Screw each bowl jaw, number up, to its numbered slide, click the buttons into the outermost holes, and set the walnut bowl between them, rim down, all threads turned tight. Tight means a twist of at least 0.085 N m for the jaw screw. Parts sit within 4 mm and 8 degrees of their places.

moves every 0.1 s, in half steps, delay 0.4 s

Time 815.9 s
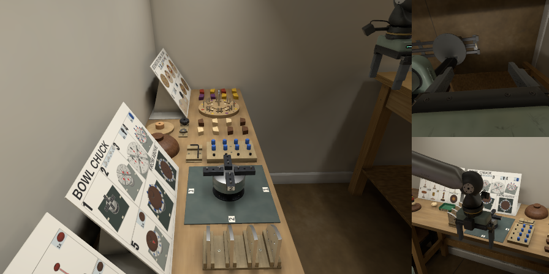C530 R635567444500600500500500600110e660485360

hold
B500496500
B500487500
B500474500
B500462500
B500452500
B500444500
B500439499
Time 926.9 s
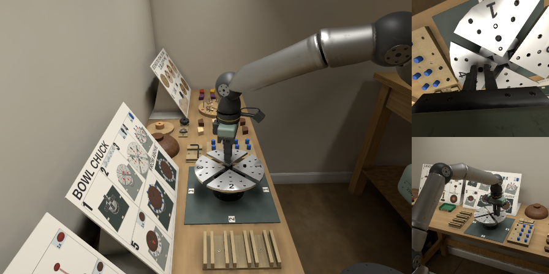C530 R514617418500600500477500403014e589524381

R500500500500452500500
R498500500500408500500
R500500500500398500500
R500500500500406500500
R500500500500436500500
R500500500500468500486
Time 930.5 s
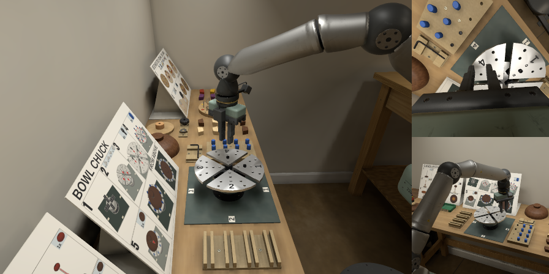C530 R513609430500600500580500440022e592522395

R505550541498392500500e500528551
R505554531500402500500e499528542
R504554523500418500500
R502542514500442500500
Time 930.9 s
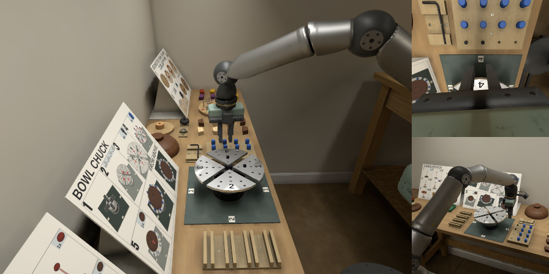C530 R513616441500600500598500520022e591526408

R501528506500464500500
R500512502500482502500
hold
hold
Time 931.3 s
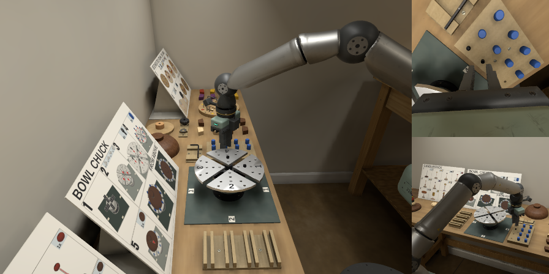C530 R514628448500600500559500581022e591533417

hold
hold
R502512498
R504522499
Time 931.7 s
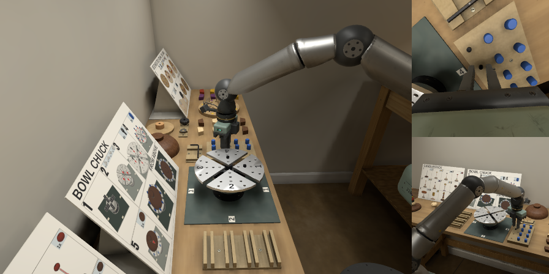C530 R514632449500600500544500590022e591534420

R504520501
R502512502
hold
hold
R500498500502500500478
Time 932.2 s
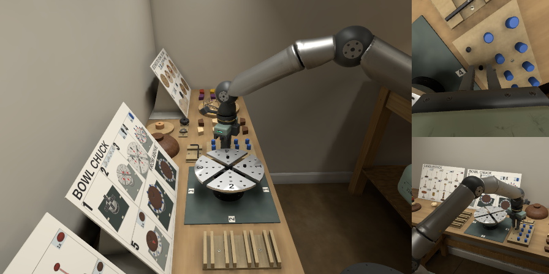C530 R515634449500600500544500590022e590535420

hold
hold
hold
hold
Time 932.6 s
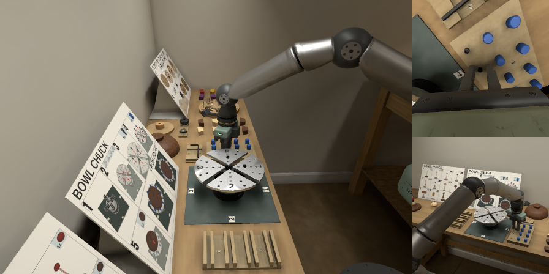C530 R515636449500600500544500590022e590536420

hold
R500492500
R498480498500498500500
R496466497500482500500
R493452493500460500500
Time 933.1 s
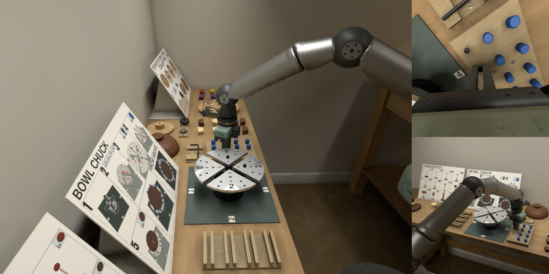C530 R515635449500600500544500590009e590536419

R487438484498432500500
R480430472498410498500
R478430462500400500500
R479432454500398500500
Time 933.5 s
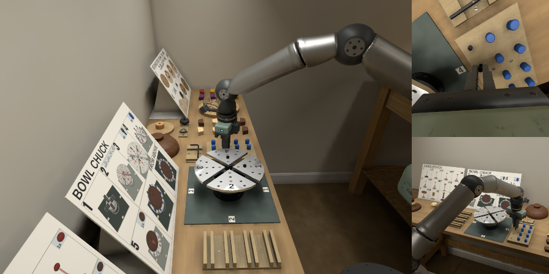C530 R514630449500600501535500594009e591534419

R485440447500400500500
R486452441500400500500
R490460438500398500500
R495470434500398500500
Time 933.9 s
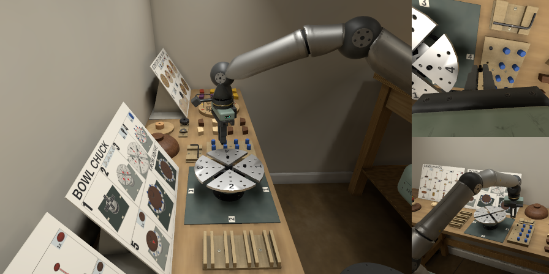C530 R510614442500600500467500594009e594530419

R500480429500400500500
R502488425500400500500
R507500424500400500500
R511510423498400500500
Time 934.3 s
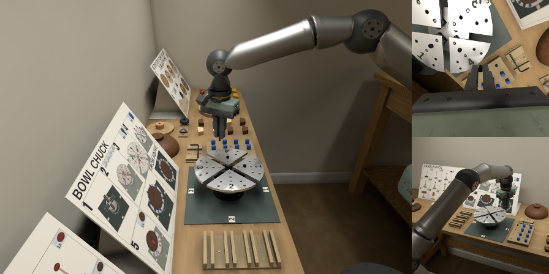C530 R508604428500600500410500544009e595526417

R515520421498398500500e505496505
R517530426500400500500
R519534438500410500500
R517532450498424500500
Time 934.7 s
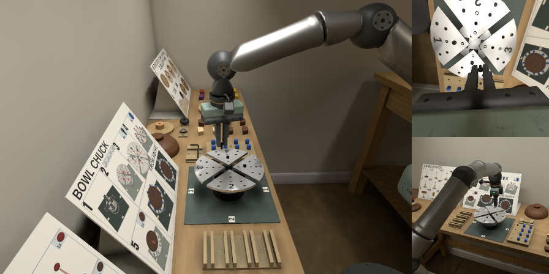C530 R509603412500600500405500468009e597522414

R509524471498446500500
R504514489500468500500
R503506496500484500500
hold
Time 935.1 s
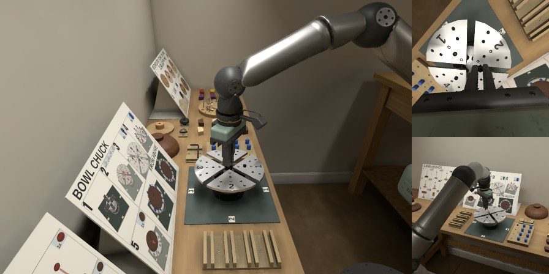C530 R513609397500600500450500413009e597522415

hold
hold
hold
R500506502500488500500
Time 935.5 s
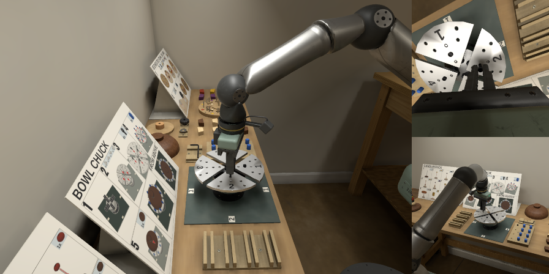C530 R514612394500600500471500404009e596523416

R498512502500474500500
R498514500500470500500
R500510498500472502500
R500510500500474502500
R500510500500474500500
R500508500500478500500
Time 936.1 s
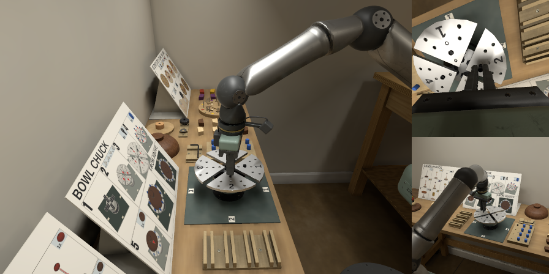C530 R514613394500600500480500402009e596524417

R500504500500484500500
R500502500
hold
hold
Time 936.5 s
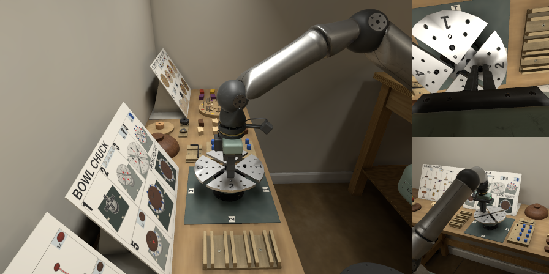C530 R514616394500600500501500400009e595526418

R500502500500546500500
R500502500500592500500
R500502500500608500500
R500502500500608500500
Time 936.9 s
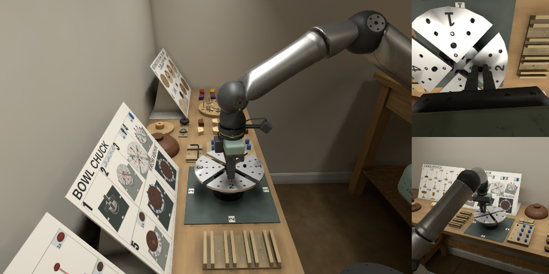C530 R514616394500600500508500400009e595527419

R500502500500608500500
R500502500500608498500
R500502500500608498500
R500502500500608500500
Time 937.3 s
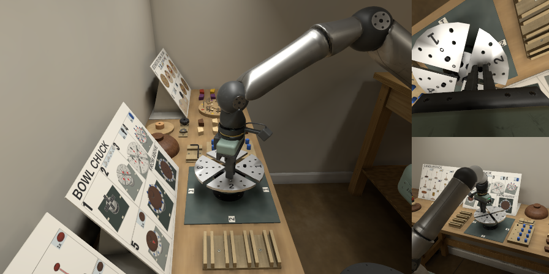C530 R514616394500600500454499411009e596524415

R500502500502610500500e498492473
R500502500500608498500
R500502500500608500500
R500502500500608500500
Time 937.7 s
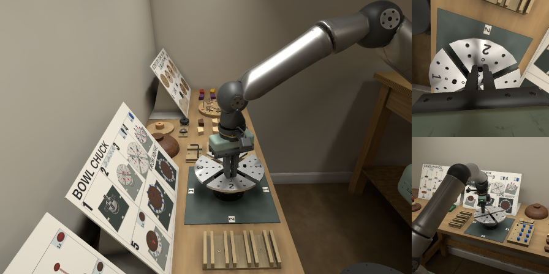C530 R514616394500600500403500474009e596521408

R500502500500608500500
R500502500500610498500
R500502500500608498500
R500502500500608500500
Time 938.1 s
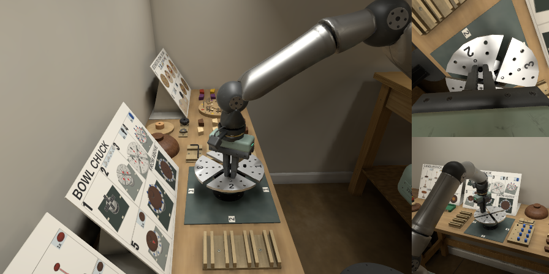C530 R514616394500600500416500555009e596519402

R500502500500608500500
R500502500500608500500
R500502500500608500500
R500502500500608500500
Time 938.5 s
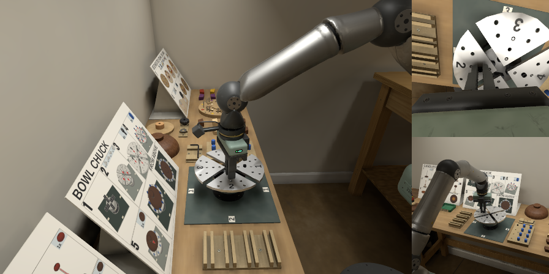C530 R514616394500600500485500599009e595518395

R500502500500608500500
R500502500500608500500
R500502500500610498500
R500502500500610498500
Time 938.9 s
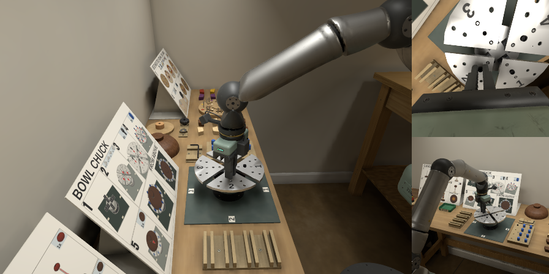C530 R514616394500600500563500577009e595517388

R500502500500608500500
R500502500502608500500
R500502500502608500500
R500502500500608500500
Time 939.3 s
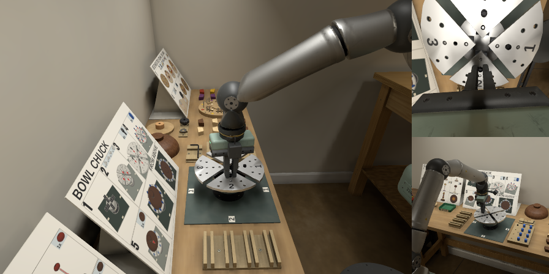C530 R514616394500600500600500504009e594518381

R500502500500608500500
R500500500500604500500
R500500500500580500500
R500500500500552500510
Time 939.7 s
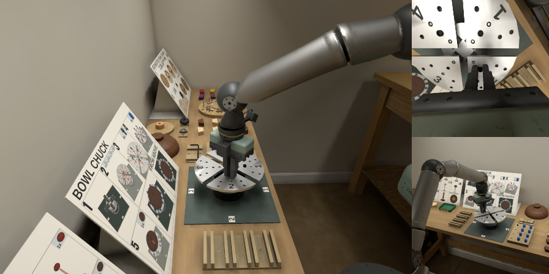C530 R514616394500600500570500429009e594520374

R500500500500526500505
R500500500502510500500
hold
hold
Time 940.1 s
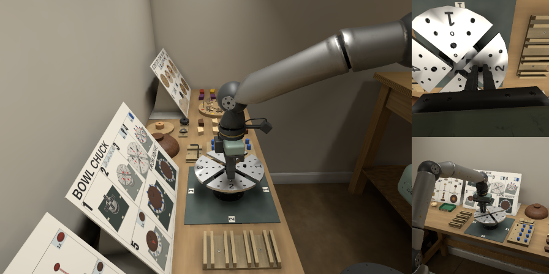C530 R514616394500600499503500400009e593522368

hold
hold
hold
R500500500500452498500
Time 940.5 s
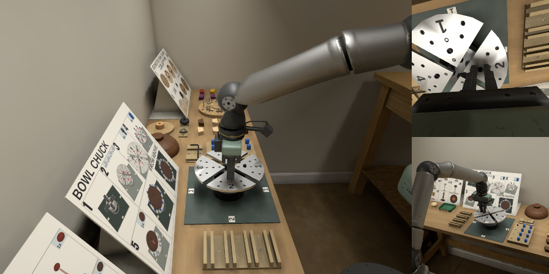C530 R514616394499600500490500400014e593522367

R500500500500406498500
R500500502498394500500
R500500500498392500500
R500500500500390500500
R500500500500392500500
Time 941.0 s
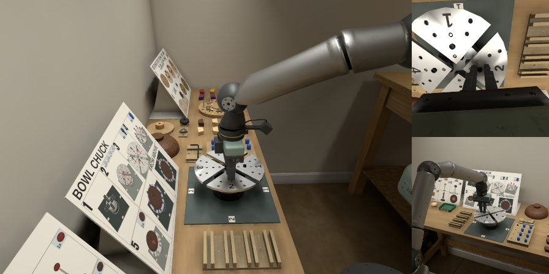C530 R514616394500600500516500401014e593522368

R500500500500392500500
R500500500500392500500
R502500500498392500500
R500500500498392500500
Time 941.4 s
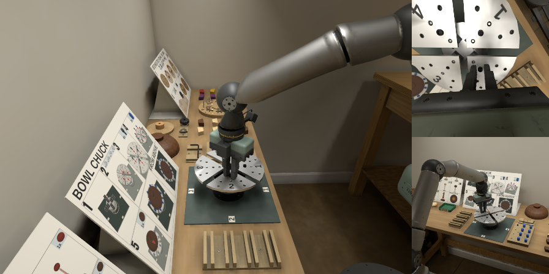C530 R514616394500600500584500445014e594520374

R500498500500390500500
R500498500500390500500
R500500500500392500500
R500502500500392500500
